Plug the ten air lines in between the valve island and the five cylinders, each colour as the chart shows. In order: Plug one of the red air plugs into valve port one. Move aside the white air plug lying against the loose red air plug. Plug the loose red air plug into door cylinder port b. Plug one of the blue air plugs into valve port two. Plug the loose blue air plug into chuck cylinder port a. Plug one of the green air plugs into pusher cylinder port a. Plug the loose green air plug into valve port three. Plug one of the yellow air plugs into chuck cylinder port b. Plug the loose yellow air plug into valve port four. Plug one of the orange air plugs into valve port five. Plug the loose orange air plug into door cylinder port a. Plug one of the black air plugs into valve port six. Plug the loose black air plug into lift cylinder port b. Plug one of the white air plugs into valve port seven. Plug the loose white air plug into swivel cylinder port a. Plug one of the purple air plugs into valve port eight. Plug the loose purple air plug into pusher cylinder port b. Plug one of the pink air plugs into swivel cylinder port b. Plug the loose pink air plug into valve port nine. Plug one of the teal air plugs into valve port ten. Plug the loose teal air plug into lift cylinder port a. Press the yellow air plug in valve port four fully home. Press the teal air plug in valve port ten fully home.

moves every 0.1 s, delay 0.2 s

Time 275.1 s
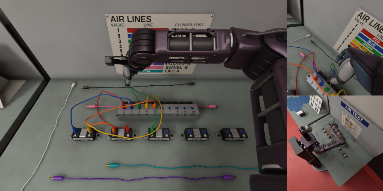C550 R488587340484598490480506598016t514520590i514559591m506537562r492534556l482533550e566540305 E500550

R550499525503502487500e519494490
R550499526502502487500e516496491
R550500526502503487500
R550500526502503487500
R551499526503502487500
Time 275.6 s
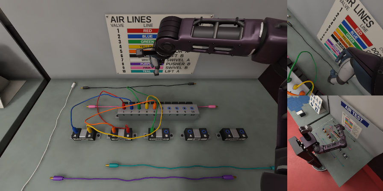C550 R514587353505600494485507599016t514520590i514559591m506537562r492534556l482533550e575536300 E500550

R550500525503502487500
R548506525503502486500e506502497
R544513524503502485500e500502501
R536523523503503484500e495508505
R529532519503503483500
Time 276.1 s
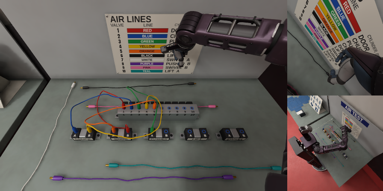C550 R540590366527596497490506599016t514520590i514559591m506537562r492534556l482533550e579537298 E500550

R521540516503503484500
R515543514503502484500
R511545512503502485500
R510546512503502485500e476526514
R511546511503502485500e477531512
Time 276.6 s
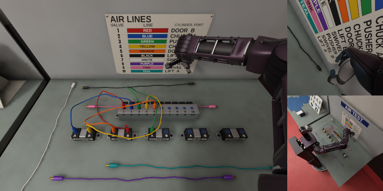C550 R552608375552586499496504600016t514520590i514559591m506537562r492534556l482533550e573547303 E500550

R510544511504502485500
R508536508503502489500
R504525506502501492500
R501513504
hold
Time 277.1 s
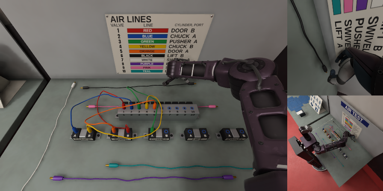C550 R558625379568574500500500600015t514520590i514557591m506537562r492534556l482533550e564559307 E500550

R499503503500500500500
Ri499505500
R498502502i499505501
Ri499506501
hold
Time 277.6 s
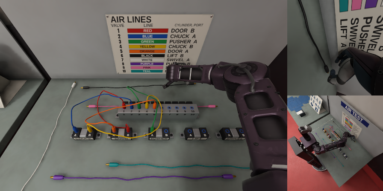C550 R558627380570572502499499600015t514520590i514557592m506537562r492534556l482533550e562562308 E500550

Ri499506500
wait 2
R502506504i499506500
R506511504
R512517504
R515519505i499506500
R513518505
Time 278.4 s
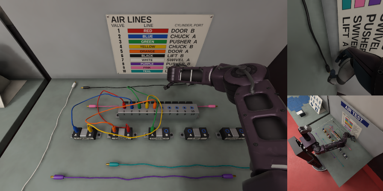C550 R561630381569572503498498600016t514520590i514558591m506537562r492534556l482533550e564564308 E500550

R509515505
R504511504
R501506502t500505500i500498500
Ri500496500
Ri500495500
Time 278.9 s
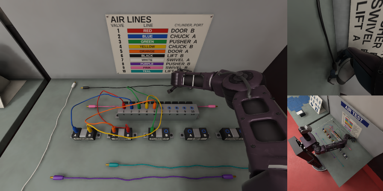C550 R565636381570572502498498600015t514520590i514559591m506537562r492534556l482533550e564568307 E500550

R499501501i501495500
Ri501495500
Rt501501500i501496500
Rt501503500i501496500
Ri500496500
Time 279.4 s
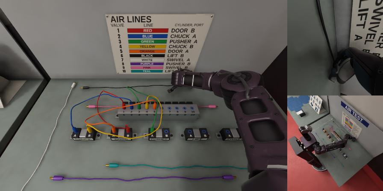C550 R566636381570572501499499600007t514525590i515551591m506537562r492534556l482533550e563568306 E500550

Rt500504500i500496500
Rt501505498i501495498r500500499l500500499
Rt502511494i502490494m500500497r500500497l501500498
Rt502516491i503485490
Rr500500497l501501498
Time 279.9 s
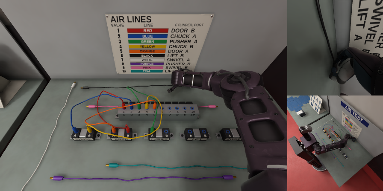C550 R566636381570572501500499600004t514527590i515549591m506537562r492534555l482533550e563568307 E500550

Rt502517491i503484490m500500497l501500498
Rr500500498l500500498
Rm500500497r500500498l500500498
hold
Ri503483489m500500498r500500498l500500498
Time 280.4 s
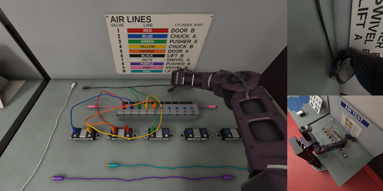C550 R566636381570572501500499600003t515528590i516549591m506537557r492534551l482533546e563568307 E500550

R497499498
R497495498m500500498r499500498l500501498
R495482496499500503500
R492465491498499509500t502512494i503487492m500501498r500501498e522470496
R489450487498498514500t501510495i502489494l500501499
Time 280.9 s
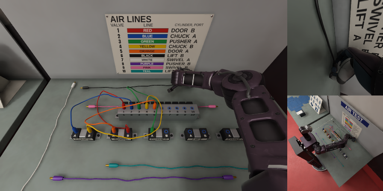C550 R565634380569573500500500600003t515527590i515549592m506537554r491534549l482534543e564566306 E500550

R488444484497498518500t501512494i503488493r500501499
R486443484496498519500t501513493i503486491r500501499e531462483
R486443484496497519500t501515492i503485490e528464481
R485444483496497520500t501517491i504483489r500501500
R484448481496497520500
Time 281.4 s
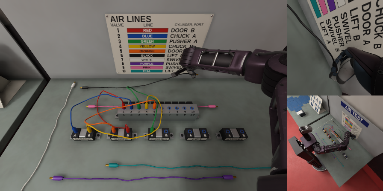C550 R559609374546589499495504600004t515527590i516549592m506538552r492535547l482535542e579547300 E500550

R483456479496497521500
R482465478496497521500i504483488
R481475476496497521500
R480483474496497520500
R479490472496497520500
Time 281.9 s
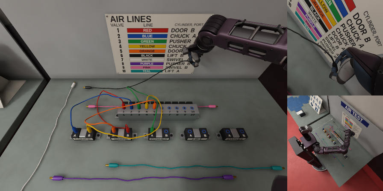C550 R550589364514599495488507599004t514527590i515549592m506538552r492536547l482535542e590540291 E500550

R478494470496497521500
R477498470496497521500e517506483
R477499470496497521500
R477500470496497521500
R478500470495497521500
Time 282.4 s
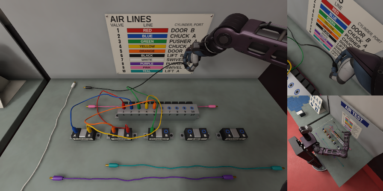C550 R539586350481598489480507598004t514527590i515549592m506538552r492536547l482535542e598543283 E500550

R478502471495497521500
R479505473496497521500
R480510475496497521500
R482516477496497520500
R485524480496497520500
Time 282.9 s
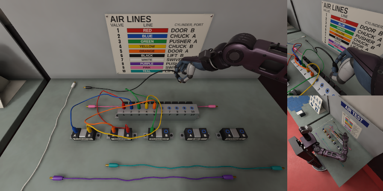C550 R528588337450584481473505596003t514528590i515548592m506538552r492536547l482535542e605550275 E500550

R488532484497497519500
R492538489497498517500
R495541493497498515500
R496536496498498512500t502512494i503487491
R497528497499499509500t502506497i502492494r499501499
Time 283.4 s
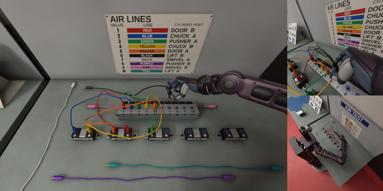C550 R522601330429566475468502595003t513528590i515548592m506538552r492536547l482535542e607560271 E500550

R497516498499500506500t502508496i502490493
R498507498t501507497i501492495
hold
hold
hold
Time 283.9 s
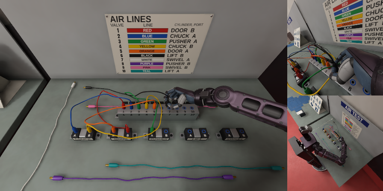C550 R521611329422556472467500594004t514527590i515548591m506538552r491537547l482535542e606571270 E500550

hold
hold
hold
hold
hold
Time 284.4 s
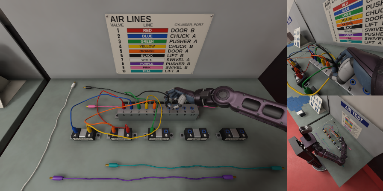C550 R521611328422556472467500594004t514527590i515548591m506538552r491537547l482535542e606571270 E500550

hold
R497502499
R495505499500500499500
R492507498499501499500
R490507499499503499500e497495507
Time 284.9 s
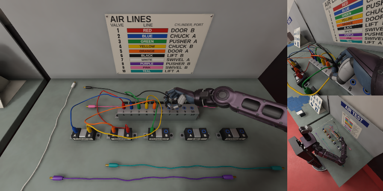C550 R521612328422557472466500594004t514527590i515548591m506538552r491537547l482535542e605571271 E500550

R488504499500505499500
R487501499500506499500
R487499498500505500500
R488499498
R489499499
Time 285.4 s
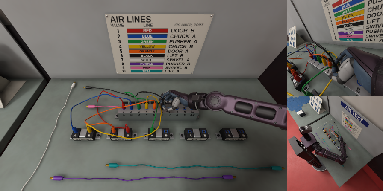C550 R515614328421557477474502596004t514527590i515548591m506538552r491537547l482535542e604567275 E500550

R491500499
R496499500500499500500
R503499501500496500500e503520490
R509499502500493499500e504526486
R511498502500490499500t501508497i502491495
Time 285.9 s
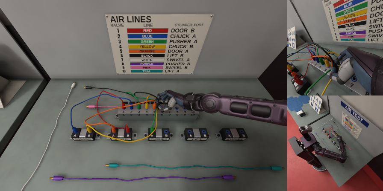C550 R513614328421557476472502596004t514527590i515548591m506538552r491537547l482535542e603567277 E500550

R507496503500486500500t501507497i502492495
R502495503500482500500t501507498
R500494503500482500500
R499495501500485501500
R499497500500491501500
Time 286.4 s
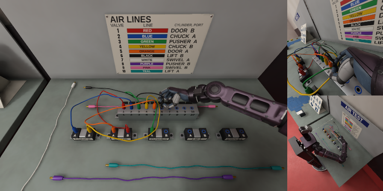C550 R517612329430557458450502587004t514527590i516548591m506538552r491537547l482535542e600575277 E500550

hold
hold
hold
hold
hold
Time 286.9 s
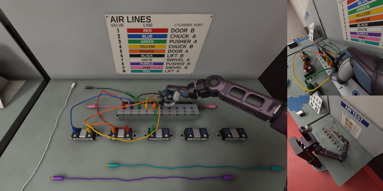C550 R517611329433557453443501582004t514527591i516548591m506538552r491537547l482535542e599576278 E500550

hold
R499502500499500497500
R499504500497500494500
R499505500497500494500
R499505499
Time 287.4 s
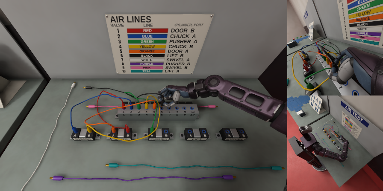C550 R517612329435558452443505582004t514527591i516548591m506538552r491537547l482535542e598575279 E500550

R499506499
R499507499
R499506500t502508497
R499505500
Rt502509496
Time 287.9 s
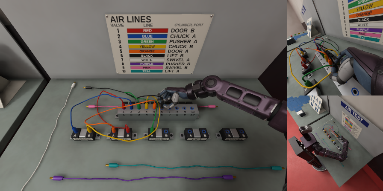C550 R517615329436559451443507582004t514527591i516548591m506538552r491537547l482535542e598576280 E500550

Rt502511495i501490494
Rt501512494i501489493
Rt502514494i502487492
Rt502515493i502486491
Rt502517492i502484489
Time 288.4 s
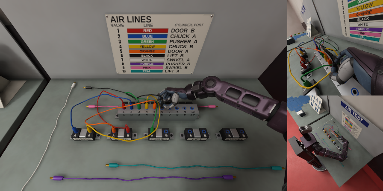C550 R517616330436559451444507582004t515527590i517548591m506538552r491537547l482535542e598576280 E500550

hold
hold
Rt502516492
hold
R500502498502500500500t503520488i505481485
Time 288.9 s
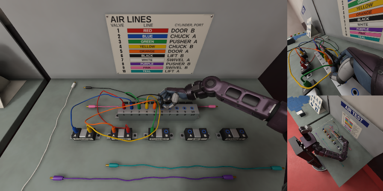C550 R517616330436559451444507582003t515528590i516548591m506538552r491537547l482535542e598576280 E500550

R501502497506500501500t503521488i505480485
R502504496509500502500i505480484
R503508497509500503500
R502510498506500503500
R502512499504500502500
R502513500
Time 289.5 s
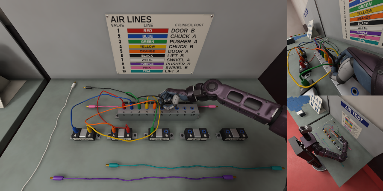C550 R518617330434562458444496582003t516528590i515549591m506538552r491537547l482535542e599579277 E500550

R502513499501500500500
R502511499
R502510499500500500500
hold
hold
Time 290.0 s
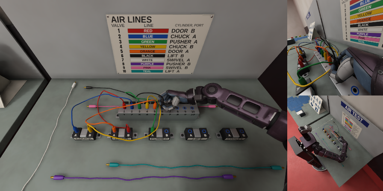C550 R518619330433562460444491582000t520531588i515549591m506538552r491537547l482535542e599581277 E500550

hold
hold
R502503500497500498500
R502501500496500497500
R501498499495500496500
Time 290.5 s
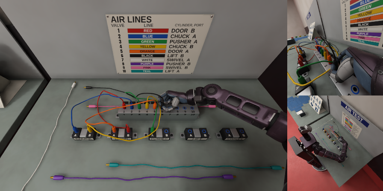C550 R518619330433562460443492582000t520531588i515549592m506538552r491537547l482535542e599581277 E500550

R501496499495500496500t499519489i505478484e501488505
hold
R501498499498501499500
Rt501520487i506477482
hold
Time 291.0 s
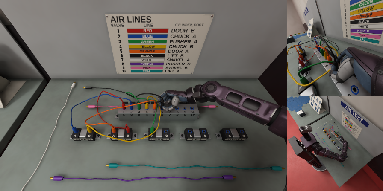C550 R517619329435563456443499582001t517531589i515550593m506538552r491537547l482535542e599578278 E500550

hold
Rt501518489i505479485m500500501r500499501l500500501
Rt499508496i502490493m500499504r500500503l501499503
Rt498495501i500504498m500499507r500498506l501498506
Rt497489503i499509499m500500506l500499504
R500499500t497488502i499509499m500500505
Ri499507500m500499504r500500502l500500501
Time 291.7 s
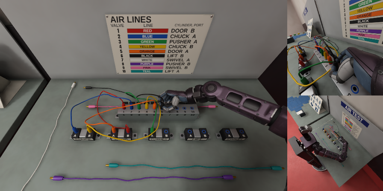C550 R518618329435562456444500583007t515526590i515554591m506537559r491535552l482533547e599578278 E500550

Rt500498499i500502500l500500501
Ri500499500r500500502l500500501
R500497500l500500501
R503493502l501500501
R507487505
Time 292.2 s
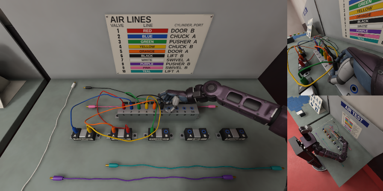C550 R518618329435562456444500583016t514519591i514559591m506536563r491534555l481533549e599577278 E500550

R511481508500500499500r500499501l501500501
R509472508501502497500
R503462506502505495500
R497455503503508493500
R493452501504509491500
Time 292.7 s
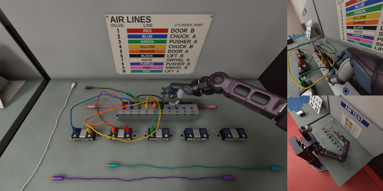C550 R522607333436565459446501584015t514520591i514559591m506536563r491534556l482533550e601571277 E500550

R493455501504509492500e506466499
R493463500503508493500
R495475500502505495500
R497487500
hold
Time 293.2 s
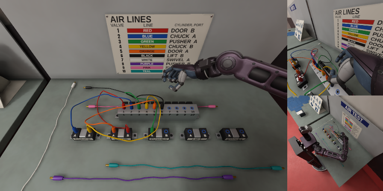C550 R519588334440575471458502591015t514520591i514559591m506536563r491533556l482533550e603557278 E500550

hold
hold
B500501501
B498508510
B495521527
B491535545
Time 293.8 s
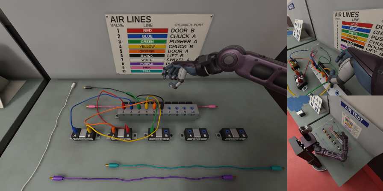C550 R519587334441575471458502591015t514520591i514559591m506536563r491533556l482533550e601557279 E500550

B489545557
B487549562
R499499498500501500500 B488546559
B490538549
B494526535
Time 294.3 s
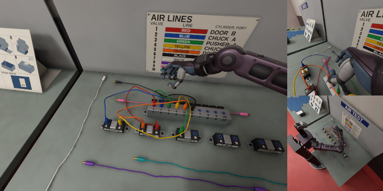C550 R519587334441576471458502591015t514520591i514559591m506536563r491533556l482533550e600556279 E500550

B497512516
hold
hold
hold
hold
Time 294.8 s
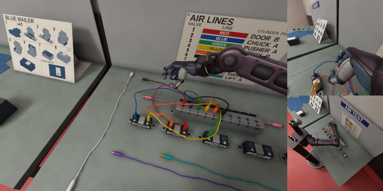C550 R520587334440575472459502591015t514520591i514559591m506536563r491533556l482533550e603557278 E500550

hold
R497499512500504498500
R497499527501508497500
R495499543501512496500
R493500552501515495500
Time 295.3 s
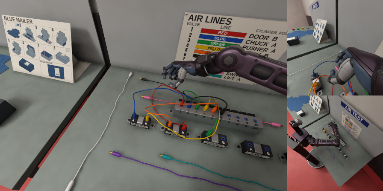C550 R519587335441576473460502592015t514520591i514559591m506536563r491533556l482533550e602556279 E500550

R492499556502517494500
R492499557502517494500e469488529
R492502556502517494500
R491507553502517494500
R489518546502515493500
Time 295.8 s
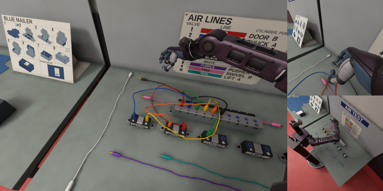C550 R516587363443581489486503599015t514520591i514559591m506536563r491533556l482533550e587552295 E500550

R487528538502513494500
R487537526502510495500
R487542517502508495500
R487545512501506495500e475517509
R486546510501505496500
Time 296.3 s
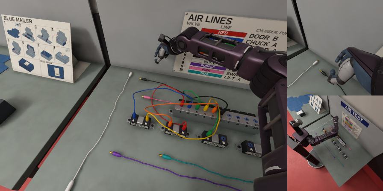C550 R512600383450586502508502600015t514520591i514559591m506536563r491533556l482533550e571557304 E500550

R486546509501505496500
R487545508501505497500
R489536506501504497500
R492525504
R495512502
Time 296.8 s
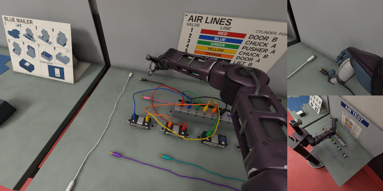C550 R506623388456589507516501599015t514520591i514559591m506536563r491533556l482533550e558568308 E500550

R498504500500501499500
hold
hold
hold
hold
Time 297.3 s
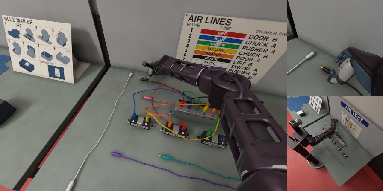C550 R504627389457590508518500598015t514520591i514559591m506536563r491533556l482533550e555570308 E500550

hold
R496505498500501499500
R494510498500502498500
R491515498
R490516500
R492515500
R494511500
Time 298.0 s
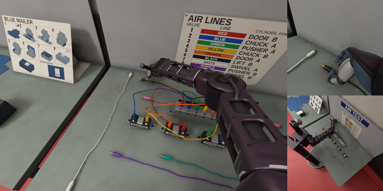C550 R502632389459591508520500598015t514520591i514559591m506536563r491533556l482533550e551573308 E500550

R496507500
R497504499
hold
R499500499
hold
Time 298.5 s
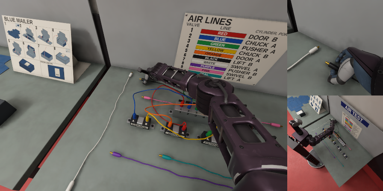C550 R500637389459591508520500598015t514520591i514559591m506536563r491533556l482533550e548576308 E500550

Rt501505500i501495500
hold
Ri500495500
Rt500502500i500495500
Rt500502500
Rt500502500i501495500
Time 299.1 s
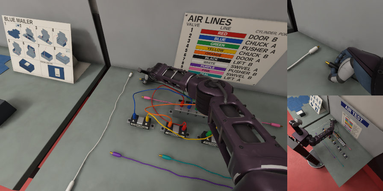C550 R500637389459591508520500598008t515524591i515553591m506536563r491533556l482533550e548576308 E500550

Rt500503500i501495500
Rt500503500i501495500
Rt500501499i500498499
Rt500507496i501493496m500500498r500500498l500500498
Rt501512493i502489492m500500497
